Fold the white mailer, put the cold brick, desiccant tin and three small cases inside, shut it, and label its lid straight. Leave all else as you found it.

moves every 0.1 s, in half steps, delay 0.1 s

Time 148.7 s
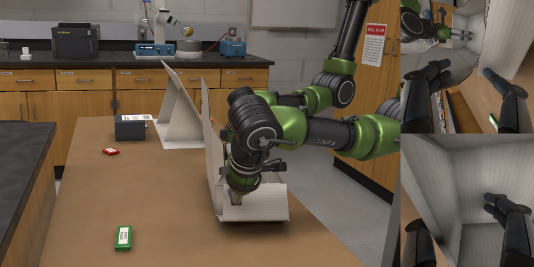C516 R526607516495600502508503400060t500461645i512538646m488538646e601549546 L520579451492539592503592461058t500537646i512462647m488463647e604547438

L514492550541502521500
L532506544526502518500t500502500
L546516536t500504501
L556528526500500504500
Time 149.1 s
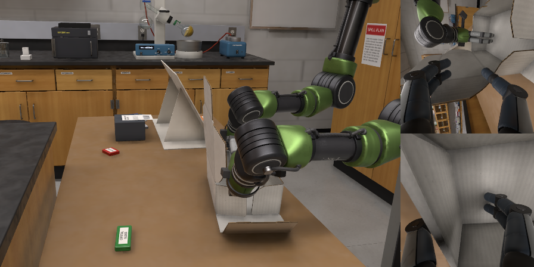C516 R526607516495600502508503400061t500461645i512538646m488538646e601549546 L521576459490515598494599485056t500535645i512462647m488463647e608548439

L558536518488498500500
L553544514476496498500t500501500
L545548514466496496500
L531550515457496497500
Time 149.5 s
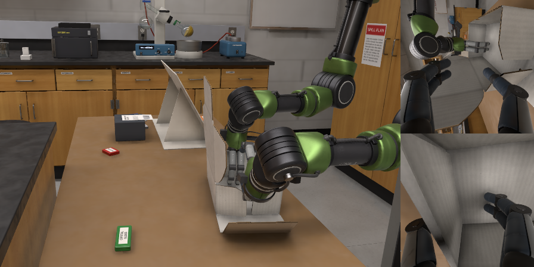C516 R526607516495600502508503400061t500461645i512538646m488538646e601549546 L530581463489518598493598481059t500539646i512462647m488463647e618550443

L520550516450496496500
L510544517454496496500
L506538515461496496500
Ri500517502 L504526511476498498500
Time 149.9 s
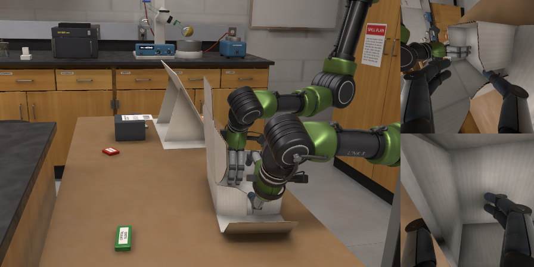C516 R526607516495600502508503400061t500461646i512539646m488538646e601549546 L534590465488543590495590457059t500538646i512462647m488463647e624551446

Lt500502500
hold
hold
hold
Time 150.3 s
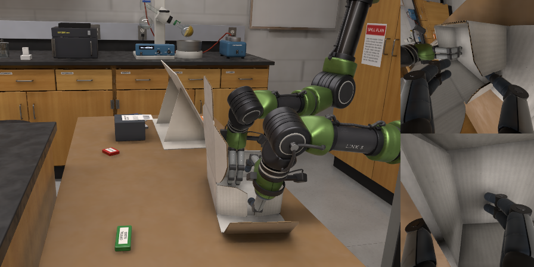C516 R526607516495600502508502400061t500461645i512539646m488538646e601549546 L534593466487552584496585447059t500538646i512462647m488463647e626551447

Lt500502500
Ri500516502 L501500497t500508500i500495500m500494500
L498496488
L499492473501498497500t500508500m500495500
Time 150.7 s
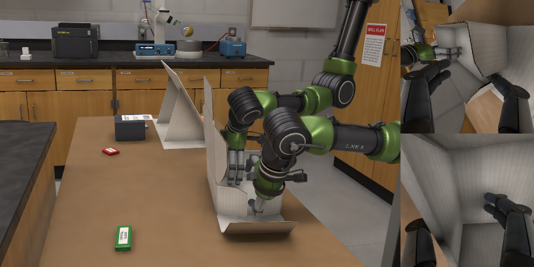C516 R526607516495600502508502400061t500461646i512539646m488538646e601549546 L534593466487552584496585447065t500542646i512460647m488460647e626551447

L503490460501494497500t500503500
L508492461501482497500t500499500
L517498477499462494500t500497500
L523502496497444490500
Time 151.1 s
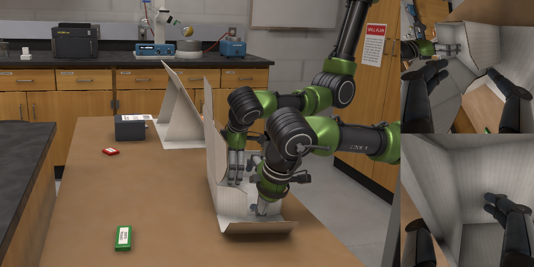C516 R526607516495600502508502400061t500461646i512539646m488538646e601549546 L535592460483552584501585447072t500546646i512458647m488457647e626551447

L527502508496430489500
L527502512498424488500
L527502512499422489500
L516506521501444493500
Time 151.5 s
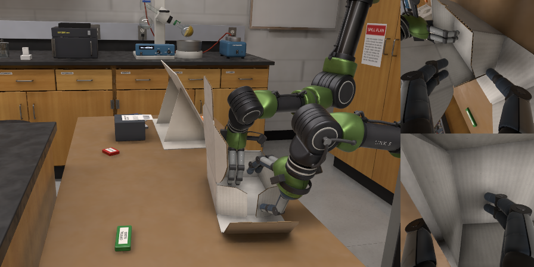C516 R526607516495600502508502400061t500461645i512539646m488538646e601549546 L538592461457556571527583451070t500544646i512458647m488457647e639551450

Ri500515502 L503510537506486499500
L493516554512526505500
L494516563517554509500
L504514564519568510500
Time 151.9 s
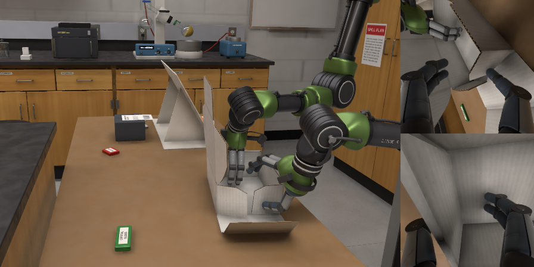C516 R526607516495600502508503400061t500461645i512539646m488538646e601549546 L539594467452554569531584456070t500544646i512458647m488457647e646550451

L518508561522574511500
L531504551520568507500
L538502543518556504500
L533500530513538502500
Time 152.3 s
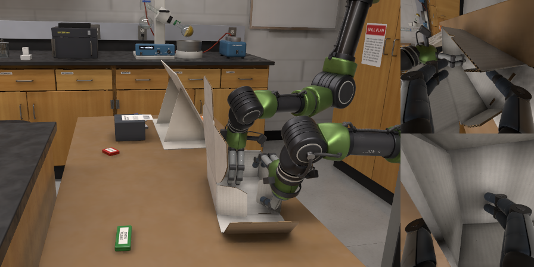C516 R526607516495600502508502400061t500461646i512539646m488538646e601549546 L543595477481543588509590458070t500544646i512458647m488457647e637551449

Ri500514503 L521500518507522501500
L503500501501502502500
L481500486496482500500
L467500470489460497500t500499500
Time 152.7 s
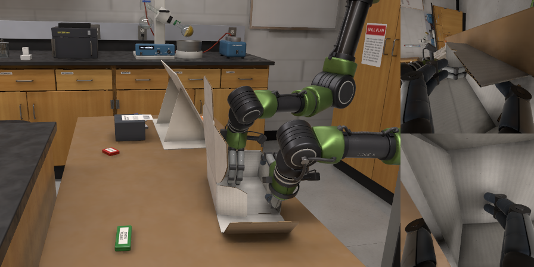C516 R526607516495600502508502400060t500461645i512538647m488538646e601549546 L546595480490539591503592461070t500544646i512458647m488457647e635551449

L464498456483442494500
Ri500515502 L471494443479430491500
L483488436478422489500
L492482436481434495500
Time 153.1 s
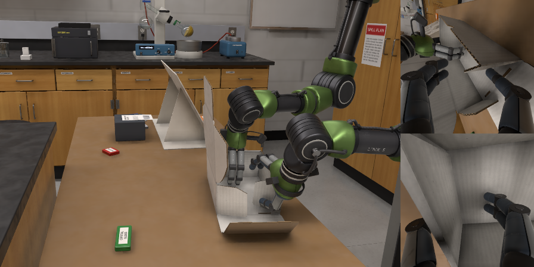C516 R526607516495600502508502400060t500461645i512538647m488538646e601549546 L540595472464549580520587456069t500544646i512457647m488457647e640551450

Ri500515501 L496482440486460503500
L493486447492498514500
L486492455498532524500
Ri500514501 L478496460498556533500
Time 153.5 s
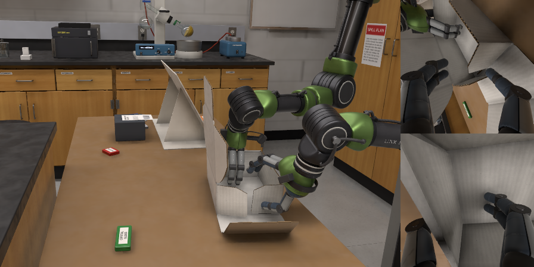C516 R526607516495600502508502400061t500461645i512539647m488538646e601549546 L538592462449553568527585454069t500544646i512457647m488457647e646550452

L473498464499568539500
L468498475502570545500
L462500485502568549500
L461504499504562548500
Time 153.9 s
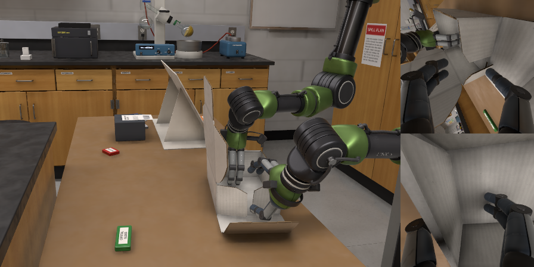C516 R526607516495600502508502400061t500461646i512539646m488538646e601549546 L534592457467543584489587452069t500544646i512457647m488457647e637551450

Ri500513502 L467508511505556545500
L482512533504544532500
L498520558503528514500
L498520579502512499500
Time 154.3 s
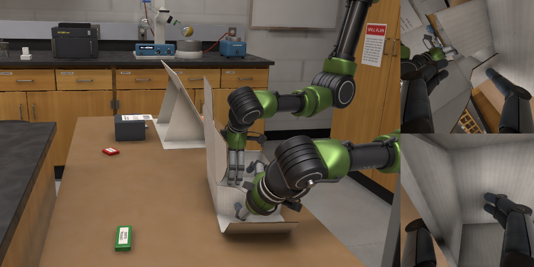C516 R526607516495600502508503400061t500461645i512538646m488538646e601549546 L530593460485534593456582463069t500544646i512457647m488457647e626551446

L485516588501502490500
L467510580502498487500t500501500
L453506563501496490500
Ri500513503 L457504542
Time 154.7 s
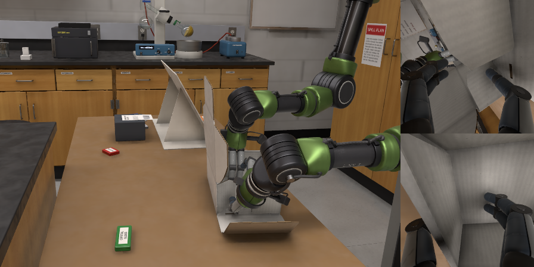C516 R526607516495600502508503400061t500461645i512539646m488538646e601549546 L527596474489534593459584465069t500544646i512457647m488457647e624551447

L471502523501498497500
L497500504
L522498486501500502500
L541498466498502505500
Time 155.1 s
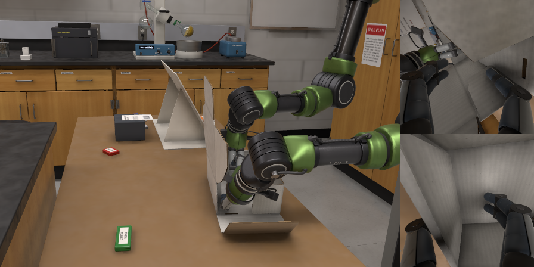C516 R526607516495600502508502400060t500461645i512538647m488538646e601549546 L523596477489534593461585465070t500544646i512457647m488457647e620551446

L548496446499504510500
L538490428499504510500
L520482418499500510500
L507468414495492496500
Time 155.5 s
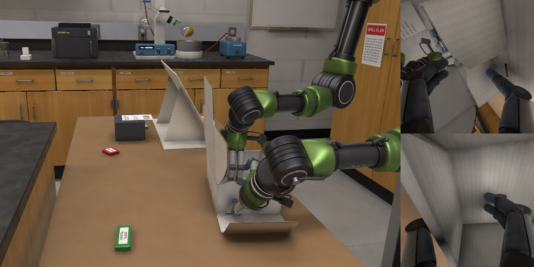C516 R526607516495600502508502400060t500461646i512538647m488538646e601549546 L530595468489534593457583465070t500544646i512457647m488457647e625551447

Ri500513502 L501454412491480475500
L506444412487468457500
L512444411488458445500
L520450409488452442500
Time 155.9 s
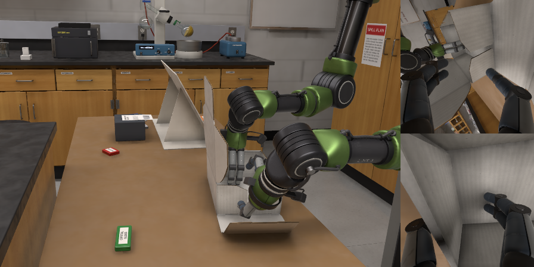C516 R526607516495600502508502400060t500461645i512538647m488538646e601549546 L530588453483540590473586456070t500544646i512457647m488457647e624551445

L525456408489448444500
L525472406490454453500
L520496400493468467500
L514528410
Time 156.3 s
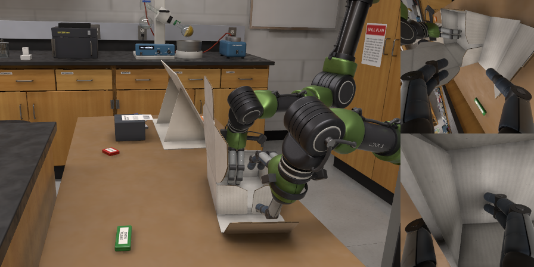C516 R526607516495600502508502400060t500461646i512538647m488538646e601549546 L534582438473552581511585449070t500544646i512457647m488457647e622551443

L508556436
L504560466
L502542487
L501520497
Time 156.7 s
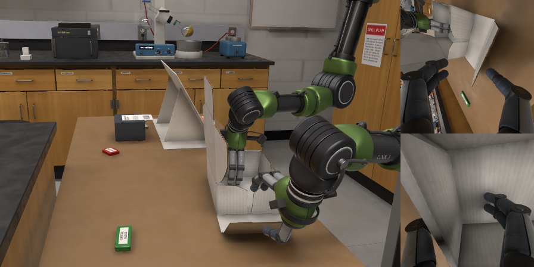C516 R526607516495600502508502400060t500461645i512538647m488538646e601549546 L535589428472553580518585450070t500544646i512457647m488457647e619550440

hold
hold
hold
L499516507
L500530512
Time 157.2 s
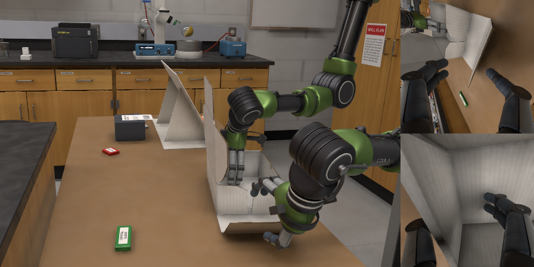C516 R526607516495600502508502400060t500461645i512538647m488538646e601549546 L535591427472554579518584449070t500544646i512457647m488457647e619550440

L500530512
hold
Ri500513501
hold
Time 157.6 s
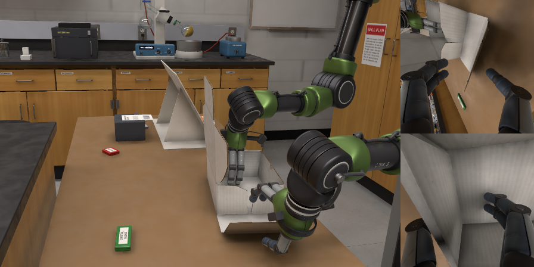C516 R526607516495600502508502400060t500461646i512538647m488538646e601549546 L535595429472554579518584449070t500544646i512457647m488457647e620550441

hold
Ri500513502 L500500500
L499504510t500505500i500495500m500495500
L495510528500502500500
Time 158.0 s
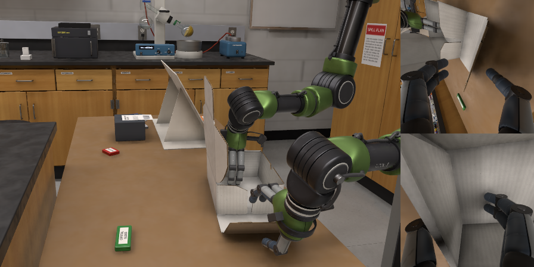C516 R526607516495600502508503400061t500461645i512538646m488538646e601549546 L535595429472554579518584449070t500544646i512457647m488457647e620550441

L491516546500506500500
L488516557500508500500
Ri500513503 L487514560500510500500
L488508557500512500500
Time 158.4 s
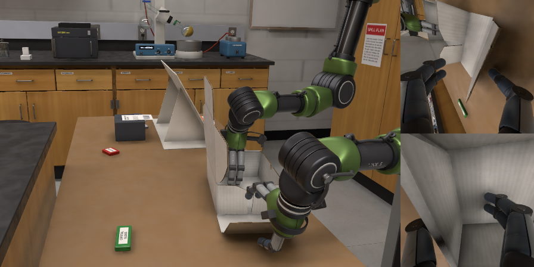C516 R526607516495600502508503400061t500461645i512538646m488538646e601549546 L534598436474554580516584448079t500549646i512453647m488453647e620550442

L483496548500514500500
L477476533498520501500
L471458523498524501500
L468450520496526500500
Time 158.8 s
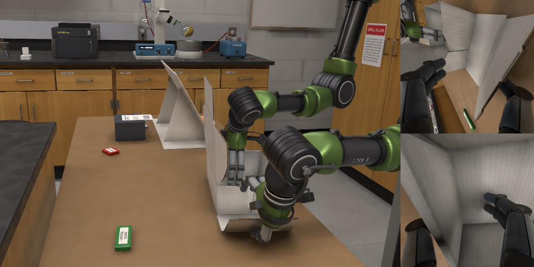C516 R526607516495600502508503400060t500461645i512538646m488538646e601549546 L531596443482554582511584447080t500550646i512453647m488453647e618550442

L463452520496524500500
L459460521497518499500
L457466517502510499500t500498500
L455472514504504500500t500497500
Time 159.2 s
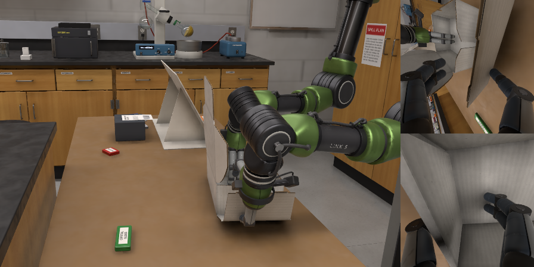C516 R526607516495600502508503400060t500461645i512538646m488538646e601549546 L525589446492556582505583444081t500551645i512453647m488453647e610549440

L462468514512502500500
L473462522520500503500t500497500
L486454528530500504500t500497500
L496454534539500504500
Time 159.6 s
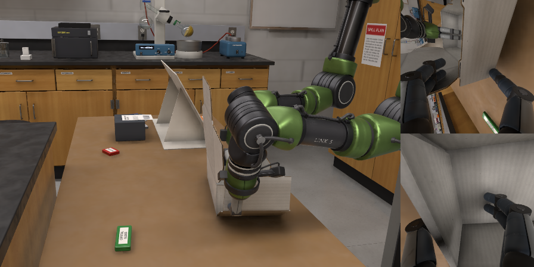C516 R526607516495600502508503400060t500461645i512538646m488538646e601549546 L519583449493550586504586450080t500550645i512453647m488453647e604547439

L506458536543500503500t500497501m500499500
L513468532541500504500
L515478523531500503500
L511488515520500503500
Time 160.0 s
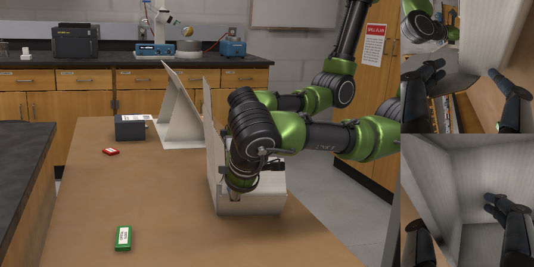C516 R526607516495600502508502400060t500461646i512538646m488538646e601549546 L520577454492530595502595470078t500548646i512453647m488452647e604547438

Ri500514503 Lt500499500
L502498503504500500500
Lt500500499
hold
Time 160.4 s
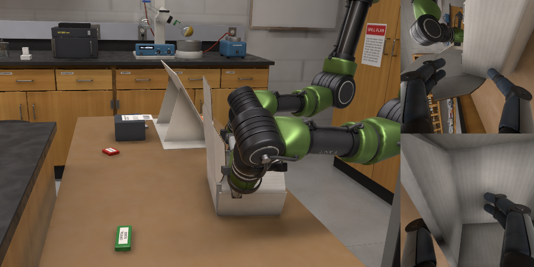C516 R526607516495600502508502400060t500461645i512538647m488538646e601549546 L521575455492524597501597476078t500547646i512453647m488452647e605547438

L502500503501500502500t500496500i500504500m500504500
L509496511508500507500t500494500m500510500
Ri500514502 L519494522515502515500i500504500m500505500
L531500531520502516500t500495500i500505500m500505500
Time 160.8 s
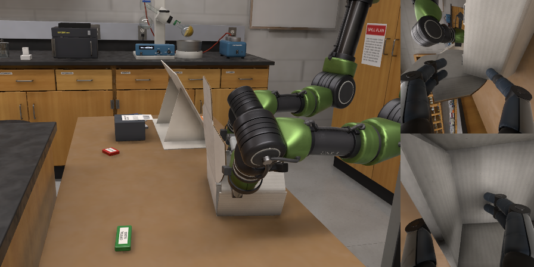C516 R526607516495600502508502400060t500461646i512538647m488538646e601549546 L522575456491522597499598478070t500543645i512456647m488457647e606547438

L539512538519502514500m500504500
L541528532507500508500t500498500i500505500
L542542522492498502500t500497500i500502500
L540552514478498498500t500501500i500502500m500501500
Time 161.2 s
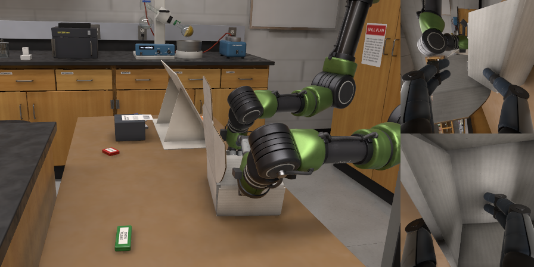C516 R526607516495600502508502400060t500461646i512538647m488538646e601549546 L528577461491514599492599486059t500537645i512460647m488461647e613549441

L536556512469496497500
L529560516457496497500t500510502
Ri500514501 L525564520450496493500t500518503
L514556522453496494500t500522503
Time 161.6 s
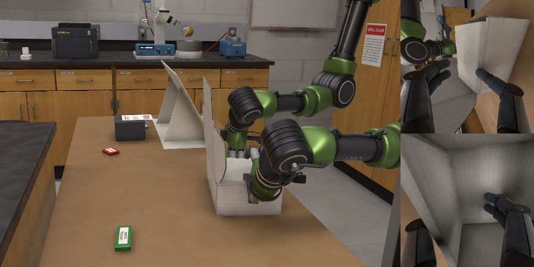C516 R526607516495600502508502400061t500461646i512539647m488538646e601549546 L533586463489532594494594468053t500531645i512461647m488462647e620551444

L503540517460496497500t500512500
L500526512474498498500
Ri500512502 L498512505486498499500t500497500i500503500m500502500
Lt500490499i500505499m500504499
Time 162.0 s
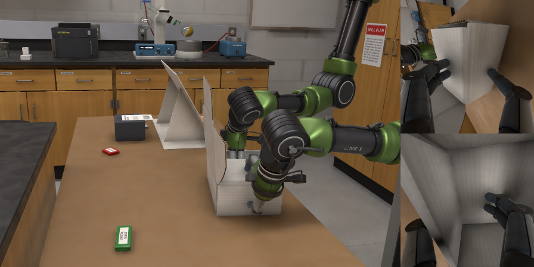C516 R526607516495600502508502400061t500461645i512540646m488538646e601549546 L534593466488551586496586449069t500547646i512460647m488462647e625551447

Ri500511502
Lt500493499
Ri500510502 Lt500495500i500506500m500505500
Lt500495500
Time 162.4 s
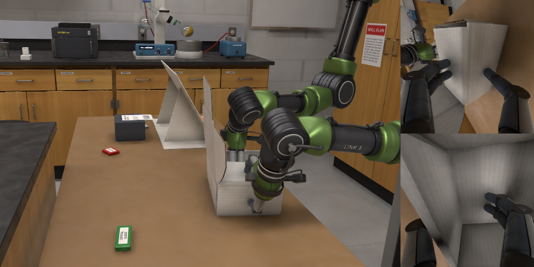C516 R526607516495600502508502400061t500461645i512540646m488538646e601549546 L534593466488552585497585447059t500539645i512462646m488464646e625551447

Li500507500
Lt500495500m500504500
Ri500510503 L500502504493500499500t500494500
Ri500509503 L500504509483498498500i500506500
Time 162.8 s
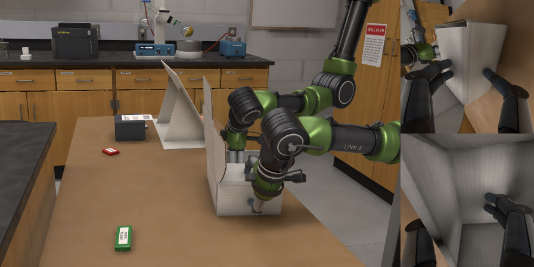C516 R526607516495600502508502400061t500461645i512539646m488538646e601549546 L534593465488552585497585447055t500538645i512464647m488467646e625551447

R504508507 L501506513471496498500i500506499
R503490514 L499508514460496495500t500495499i500506499m500504499
R508462523498500505500 L499510514455496493500t500495499i500507499m500505499
R515430531486498512500i500506501 L500512512453496494500
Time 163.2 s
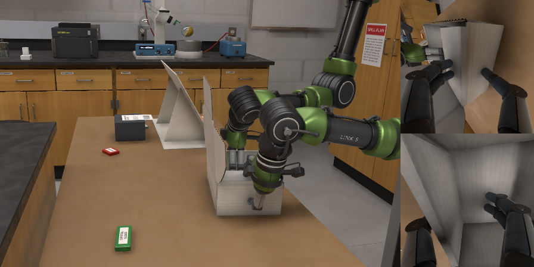C516 R526606517495600503508503400063t500461646i512544649m488538646e602549546 L534595467488566574499575434049t500534645i512467646m488469646e626551448

R520398539471496518500i500496499 L500510509456496495500t500497500i500506500m500504500
R527380544463492523500i500492498 L502510508457496497500t500497500i500505500m500504500
R523390537465492531500i500492498 L501510506459496496500t500496500
R514420522475492541500 L500512504460498495500i500504500m500503500
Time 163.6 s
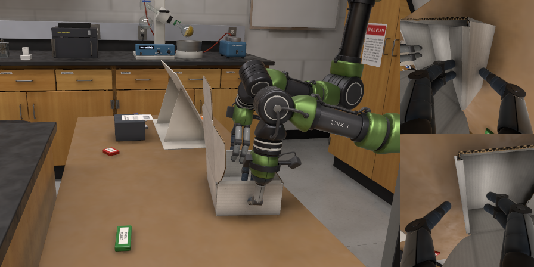C516 R529591523485598487511488401062t500461646i512542648m488538646e611551553 L533596468489582556503556417041t500530645i512471646m488473646e625551449

R503458496487490555500 L498512501463498495500t500496500i500504500m500503500
R496488472498486565500 L498512501465498494500i500504500m500504500
R499500448501480572500 L500510500468498495500t500496499i500505499m500504500
R508500432500472573500 L502510499468498495500t500496499i500505499m500505500
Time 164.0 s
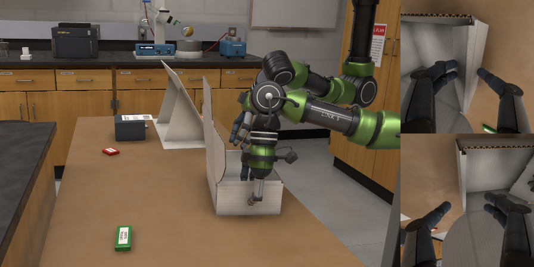C516 R529584522458588479521487403061t500461646i512539647m488538646e625551562 L533598468491592537505538408035t500526645i512474646m488475646e622551450

R521492419494464572500 L502508499468498495500t500495499i500506499m500505500
R538486408487456567500 L501508497468498495500t500495499i500506499m500505499
R557484402483450560500 L501508497464498497500t500494499i500506499m500506499
R574484399478444551500 L502508495460498497500t500494499i500506499m500506499
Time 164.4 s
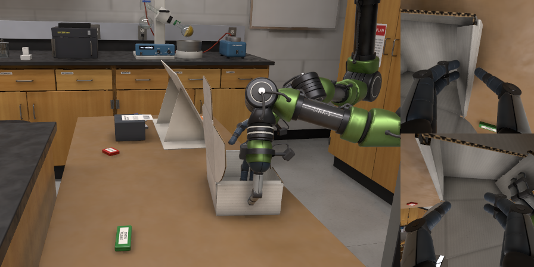C516 R531582509432565465543497410061t500461646i512539647m488538646e634549574 L533600467493598520507520402025t500521643i512479645m488479645e619551452

R590486402478440542500 L503506496462498498500t500494499i500506499m500507499
R601490410477438533500 L501504497474498498500t500494499i500507499m500507499
R610492418478440526500 Lt500493498i500507499m500507499
R614496430478440519500 Lt500492498i500507499m500507499
